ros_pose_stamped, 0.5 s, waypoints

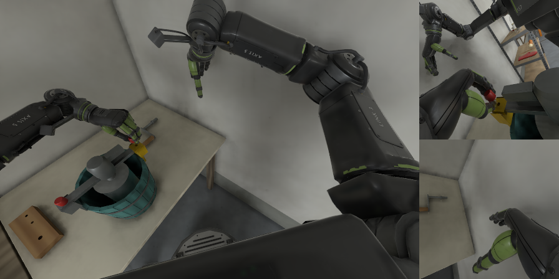R 555 -73 1150, 0 -1 -100, 100 0 0, 96, tips 15 -12 123, 21 106 124, 4 106 125, -13 107 122, -28 104 102. L 468 170 1021, -20 -42 -88, 26 85 -46, 8, tips 14 -34 124, 24 -60 125, 6 -56 124, -10 -43 56, -22 -41 51. Base. Camera 98 -15 1433, 60 -13 -79, -22 -98 0
right_pose: {position: {x: 0.5546, y: -0.0730, z: 1.1497}, orientation: {x: 0.707, y: 0.707, z: -0.002, w: 0.004}}
right_gripper: {position: 0.0960}
right_thumb: {thumb_x: 0.0150, thumb_y: -0.0120, thumb_z: 0.1231}
right_index: {index_x: 0.0211, index_y: 0.1057, index_z: 0.1242}
right_middle: {middle_x: 0.0040, middle_y: 0.1062, middle_z: 0.1253}
right_ring: {ring_x: -0.0125, ring_y: 0.1067, ring_z: 0.1216}
right_little: {little_x: -0.0282, little_y: 0.1044, little_z: 0.1022}
left_pose: {position: {x: 0.4677, y: 0.1704, z: 1.0213}, orientation: {x: -0.154, y: -0.958, z: 0.230, w: 0.069}}
left_gripper: {position: 0.0084}
left_thumb: {thumb_x: 0.0143, thumb_y: -0.0342, thumb_z: 0.1238}
left_index: {index_x: 0.0239, index_y: -0.0598, index_z: 0.1253}
left_middle: {middle_x: 0.0059, middle_y: -0.0555, middle_z: 0.1242}
left_ring: {ring_x: -0.0099, ring_y: -0.0426, ring_z: 0.0559}
left_little: {little_x: -0.0215, little_y: -0.0414, little_z: 0.0512}
base: {forward: 0.0000, left: 0.0000, turn_left: 0.000}

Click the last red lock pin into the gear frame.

right_pose: {position: {x: 0.5543, y: -0.0730, z: 1.1497}, orientation: {x: 0.707, y: 0.707, z: -0.001, w: 0.000}}
right_thumb: {thumb_x: 0.0149, thumb_y: -0.0119, thumb_z: 0.1231}
left_pose: {position: {x: 0.4688, y: 0.1694, z: 1.0171}, orientation: {x: -0.155, y: -0.958, z: 0.230, w: 0.069}}
left_gripper: {position: 0.0000}
left_thumb: {thumb_x: 0.0165, thumb_y: -0.0428, thumb_z: 0.1216}
left_index: {index_x: 0.0219, index_y: -0.0526, index_z: 0.1234}
left_middle: {middle_x: 0.0058, middle_y: -0.0542, middle_z: 0.1236}
left_ring: {ring_x: -0.0100, ring_y: -0.0421, ring_z: 0.0561}
left_little: {little_x: -0.0211, little_y: -0.0414, little_z: 0.0512}
base: {forward: -0.0001, left: 0.0001, turn_left: -0.001}
